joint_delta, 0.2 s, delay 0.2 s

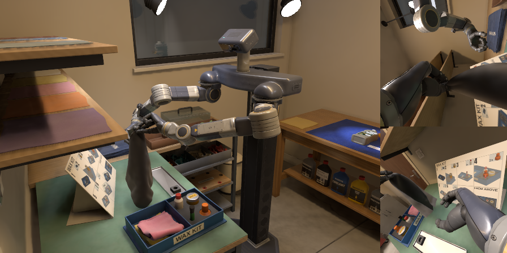R joints 4 94 124 79 -54 -111 -63, 517 -263 1016, -6 90 -42, 100 6 0, 40, tips 15 19 124, 24 74 125, 6 74 125, -10 40 66, -22 39 59. L joints 38 98 -105 92 57 24 -19, 581 -40 1165, 79 -55 -28, 40 80 -45, 0, tips 16 -40 126, 24 -52 126, 7 -48 126, -10 -43 56, -22 -41 51. Torso joints 601. Base. Camera 955 988 1576, -49 -80 -35, -85 53 -3

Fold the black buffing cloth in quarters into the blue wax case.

R500500500500500500500499t500501500i500501500m500501500r500499500l500500500 Lt501481493i498509497m498509495r500500500l500500500 B500500500
